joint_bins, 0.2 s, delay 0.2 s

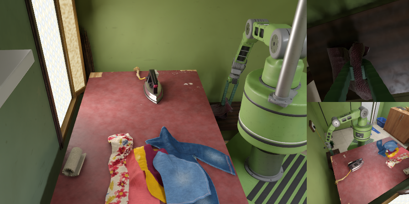R joints 49 94 55 15 31 -10, 527 -452 506, 10 9 -99, -78 -62 -13, 13. Torso joints 20. Camera -276 1202 1638, 57 -62 -54, -74 -67 -1

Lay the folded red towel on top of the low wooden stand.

128 131 124 109 129 144 11 128
